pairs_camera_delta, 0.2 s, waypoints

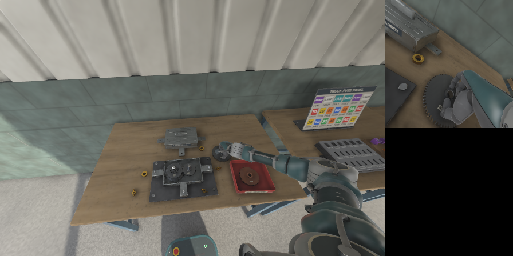R 195 169 856, -7 67 74, -9 -74 66, 13, tips 18 28 106, 18 68 108, 6 44 64, -10 41 57, -21 40 52. Base. Head -8 47. Camera 1569, 0 -68 -73

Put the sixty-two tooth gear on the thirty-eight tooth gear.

position x=+0 y=-8 z=-8 rotation rx=-0.3 ry=-0.1 rz=+0.2 grip=-13 thumb thumb_x=+3 thumb_y=+24 thumb_z=-12 index index_x=+4 index_y=-24 index_z=-14 middle middle_x=+0 middle_y=+1 middle_z=-1 ring ring_x=+0 ring_y=+0 ring_z=+0 little little_x=+0 little_y=+1 little_z=-1 | base forward=+0 left=+0 turn_left=+0.0 | head pan=+0.6 tilt=-0.1
